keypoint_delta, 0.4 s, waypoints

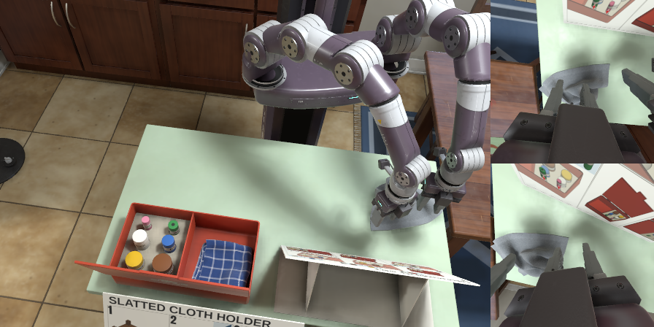R 405 1025 561, 0 100 0, -91 0 -42, 40. L 531 1012 591, 0 100 1, -98 -1 20, 35. Base. Camera 1155, 2 81 58, 100 -3 0

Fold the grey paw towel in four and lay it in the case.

R539534520512500475491501524 L561516535497501469504501531 B500500500
